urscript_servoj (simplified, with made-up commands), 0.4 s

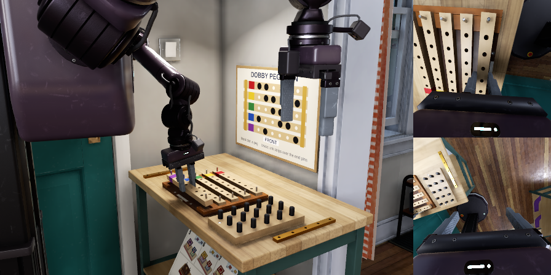R joints -41 134 58 123 -77 30 161, 399 -193 1131, 0 0 -100, 0 -100 0, 110. L joints 86 70 -123 131 -60 -32 -111, 307 264 863, 13 5 -99, -96 -24 -14, 23. Torso joints 788. Base. Camera 69 -727 1252, 28 93 -24, 96 -29 -1
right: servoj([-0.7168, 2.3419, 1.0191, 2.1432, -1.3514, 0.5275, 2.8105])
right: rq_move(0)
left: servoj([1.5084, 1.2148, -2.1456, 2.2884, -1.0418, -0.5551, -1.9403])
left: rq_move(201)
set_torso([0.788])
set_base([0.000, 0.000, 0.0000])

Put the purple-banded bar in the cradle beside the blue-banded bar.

left: servoj([1.4901, 1.2199, -2.1541, 2.2755, -1.0054, -0.5724, -1.9715])
left: rq_move(224)
set_base([0.000, 0.000, 0.0004])
